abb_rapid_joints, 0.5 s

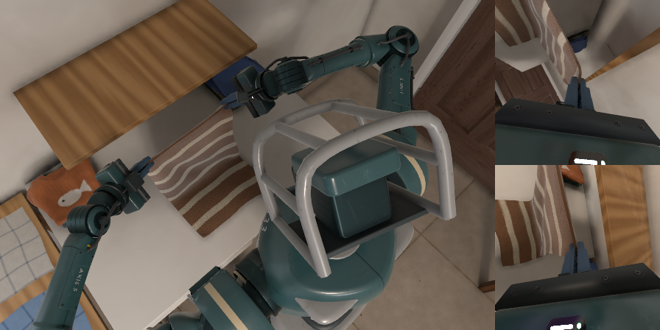R joints 96 56 -81 133 70 -65 -17, 442 -107 1121, 58 40 -70, 77 1 64, 3. L joints 107 75 -105 125 -61 30 106, 439 147 1116, 40 -78 -47, 77 1 63, 3. Torso joints 422. Base. Camera 2 221 1891, 32 -29 -90, -66 -75 1
T_ROB_R: MoveAbsJ [95.9,56.4,-80.6,132.6,70.2,-65.4,-17.3], vmax, fine, tool0;
T_ROB_R: g_MoveTo 2.8;
T_ROB_L: MoveAbsJ [107.0,75.4,-105.2,125.3,-61.2,29.7,105.6], vmax, fine, tool0;
T_ROB_L: g_MoveTo 2.7;
Set_torso [422.3];
Set_base [0.0,0.0,0.0];

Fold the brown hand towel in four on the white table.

T_ROB_R: MoveAbsJ [87.5,56.3,-84.7,130.5,51.7,-57.4,-16.3], vmax, fine, tool0;
T_ROB_R: g_MoveTo 0.0;
T_ROB_L: MoveAbsJ [97.4,71.6,-105.1,119.6,-60.5,20.3,91.3], vmax, fine, tool0;
T_ROB_L: g_MoveTo 0.0;
Set_base [0.0,0.2,0.0];
